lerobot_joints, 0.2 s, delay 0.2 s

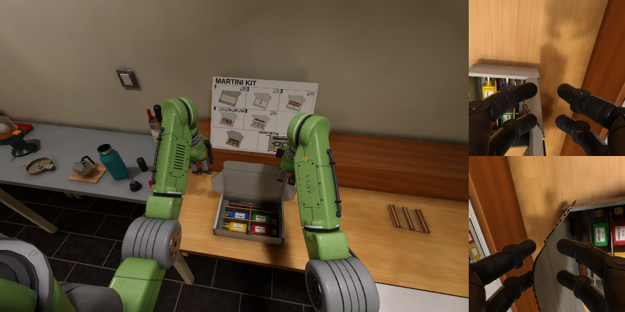R joints -14 -9 85 48 126 135 -29, 569 -93 1104, 31 1 -95, -94 16 -31, 20, tips 19 -18 146, 18 18 146, -18 18 146, -18 -18 146. L joints 3 -1 77 47 128 149 -53, 570 189 1087, 17 -13 -98, 98 13 15, 19, tips 18 18 146, 18 -18 147, -18 -18 146, -18 18 146. Torso joints 786. Base. Camera 114 13 1634, 69 11 -72, 15 -99 0
{"right_j1.pos": -13.8, "right_j2.pos": -8.5, "right_j3.pos": 84.9, "right_j4.pos": 48.0, "right_j5.pos": 126.0, "right_j6.pos": 134.9, "right_j7.pos": -29.2, "right_grip.pos": 16, "right_thumb_x.pos": 18.9, "right_thumb_y.pos": -17.9, "right_thumb_z.pos": 146.3, "right_index_x.pos": 18.4, "right_index_y.pos": 17.8, "right_index_z.pos": 146.1, "right_middle_x.pos": -18.4, "right_middle_y.pos": 17.8, "right_middle_z.pos": 146.3, "right_ring_x.pos": -18.4, "right_ring_y.pos": -17.8, "right_ring_z.pos": 146.4, "left_j1.pos": 3.0, "left_j2.pos": -0.9, "left_j3.pos": 77.2, "left_j4.pos": 46.5, "left_j5.pos": 127.7, "left_j6.pos": 148.9, "left_j7.pos": -53.0, "left_grip.pos": 15, "left_thumb_x.pos": 18.3, "left_thumb_y.pos": 17.7, "left_thumb_z.pos": 146.5, "left_index_x.pos": 18.4, "left_index_y.pos": -17.7, "left_index_z.pos": 146.8, "left_middle_x.pos": -18.4, "left_middle_y.pos": -17.8, "left_middle_z.pos": 146.5, "left_ring_x.pos": -18.4, "left_ring_y.pos": 17.6, "left_ring_z.pos": 146.5, "t1.pos": 785.8, "forward.pos": 0.0, "left.pos": 0.0, "turn_left.pos": 0.0}

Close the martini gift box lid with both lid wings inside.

{"right_j1.pos": -18.9, "right_j2.pos": -10.9, "right_j3.pos": 85.2, "right_j4.pos": 52.2, "right_j5.pos": 125.6, "right_j6.pos": 129.7, "right_j7.pos": -31.3, "right_grip.pos": 16, "right_thumb_x.pos": 18.3, "right_thumb_y.pos": -17.6, "right_thumb_z.pos": 146.2, "right_index_x.pos": 18.4, "right_index_y.pos": 17.1, "right_index_z.pos": 146.0, "right_middle_x.pos": -18.4, "right_middle_y.pos": 17.8, "right_middle_z.pos": 146.2, "right_ring_x.pos": -18.4, "right_ring_y.pos": -17.1, "right_ring_z.pos": 146.3, "left_j1.pos": 3.5, "left_j2.pos": -5.8, "left_j3.pos": 80.6, "left_j4.pos": 47.8, "left_j5.pos": 133.2, "left_j6.pos": 138.2, "left_j7.pos": -62.2, "left_grip.pos": 16, "left_thumb_x.pos": 18.3, "left_thumb_y.pos": 18.4, "left_thumb_z.pos": 146.8, "left_index_x.pos": 18.4, "left_index_y.pos": -17.9, "left_index_z.pos": 147.0, "left_middle_x.pos": -18.4, "left_middle_y.pos": -17.9, "left_middle_z.pos": 146.4, "left_ring_x.pos": -18.4, "left_ring_y.pos": 18.2, "left_ring_z.pos": 146.5, "t1.pos": 782.5, "forward.pos": 0.0, "left.pos": -0.1, "turn_left.pos": 0.0}
